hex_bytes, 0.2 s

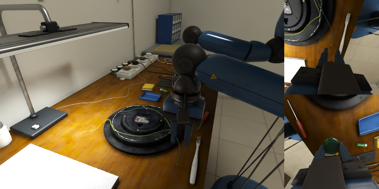R 195 337 724, 0 100 0, -83 0 55, 48. L 102 336 380, 0 100 0, 90 0 -43, 26. Camera 428, -1 46 89, 100 2 0

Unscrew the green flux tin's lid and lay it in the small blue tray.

7FF8008DF8008008009737FF7FE8DE800800800B94
